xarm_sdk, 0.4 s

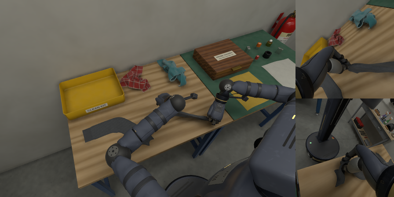R 321 -277 25, 0 1 -100, -51 86 1, 0, tips 10 31 126, 22 45 124, 8 46 126, -10 43 56, -22 42 51. L 523 -83 104, 2 -1 -100, -97 23 -2, 0, tips 14 -38 125, 23 -49 125, 4 -42 122, -10 -43 56, -22 -42 51. Base. Camera 163 277 875, 49 -33 -81, -58 -82 -1
right.set_servo_cartesian([321.2, -276.8, 24.9, 179.6, 0.1, -149.1])
right.set_gripper_position(0)
right.move_thumb(10.0, 30.8, 126.3)
right.move_index(21.5, 44.8, 123.5)
right.move_middle(7.5, 46.4, 125.8)
right.move_ring(-9.9, 43.3, 55.7)
right.move_little(-22.0, 42.1, 50.7)
left.set_servo_cartesian([522.7, -82.6, 104.5, -178.9, -0.2, -103.6])
left.set_gripper_position(0)
left.move_thumb(13.7, -38.3, 125.1)
left.move_index(23.2, -48.5, 125.0)
left.move_middle(4.2, -41.8, 122.3)
left.move_ring(-10.1, -42.7, 55.6)
left.move_little(-22.1, -42.0, 50.6)
base.move(0.0, 0.0, 0.0)

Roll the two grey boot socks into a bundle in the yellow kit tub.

right.set_servo_cartesian([321.1, -275.2, 26.7, 179.2, -0.2, -149.1])
right.move_thumb(17.8, 62.5, 116.0)
right.move_index(20.7, 39.1, 121.2)
right.move_middle(4.6, 36.8, 119.8)
right.move_ring(-9.9, 43.5, 55.5)
right.move_little(-21.5, 41.4, 51.0)
left.set_servo_cartesian([522.6, -81.1, 106.7, -178.8, -0.2, -103.5])
left.move_thumb(17.2, -61.6, 116.0)
left.move_index(20.2, -38.2, 120.6)
left.move_middle(4.9, -36.7, 119.6)
left.move_ring(-10.6, -42.4, 56.0)
left.move_little(-21.7, -42.0, 50.6)
base.move(-0.1, 0.0, 0.0)
